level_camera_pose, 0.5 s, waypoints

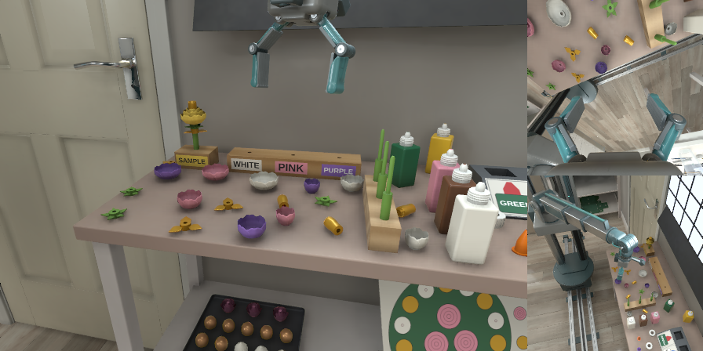R 38 63 434, -9 99 -13, 81 0 -58, 96. Base. Camera 1077, -1 38 92, 100 1 0
R509516358491599487581500442096 B500500500

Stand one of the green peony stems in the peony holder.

R508522372496598480597499476096
